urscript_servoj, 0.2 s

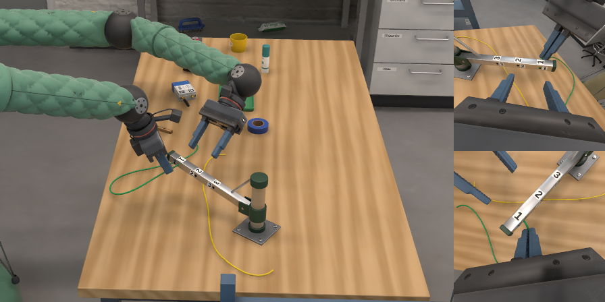R joints -48 141 40 108 101 -43 37, 826 -213 950, 37 15 -92, 37 -93 0, 3. L joints 89 13 -85 58 140 -81 100, 911 -143 966, -43 -70 -57, -86 52 0, 61. Torso joints 532. Camera 1072 -1642 1956, -6 83 -55, 100 8 2
servoj([-0.8296, 2.4666, 0.7007, 1.8915, 1.7605, -0.7572, 0.6438]) # right
rq_move(249) # right
servoj([1.5476, 0.2275, -1.4892, 1.0070, 2.4444, -1.4079, 1.7432]) # left
rq_move(114) # left
set_torso([0.532])

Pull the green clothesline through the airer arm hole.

servoj([-0.8314, 2.4700, 0.7026, 1.8884, 1.7621, -0.7568, 0.6439]) # right
rq_move(254) # right
